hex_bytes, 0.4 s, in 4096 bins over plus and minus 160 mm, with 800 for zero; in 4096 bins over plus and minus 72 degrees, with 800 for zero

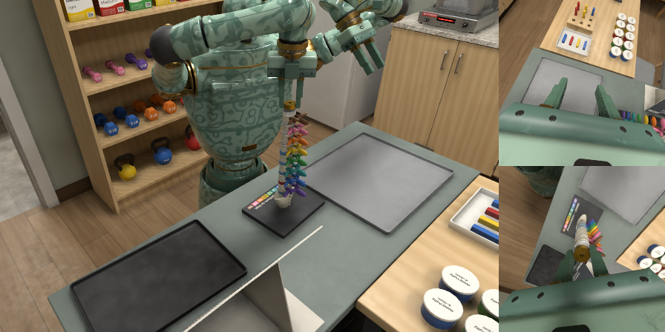R 96 401 831, 1 100 0, 100 -1 -8, 29. L 338 369 980, 51 73 -46, -67 0 -74, 53. Base. Camera 1503, -1 58 81, 100 1 0

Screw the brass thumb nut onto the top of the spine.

7FC800814808801A01D40800800800800800800857800800800
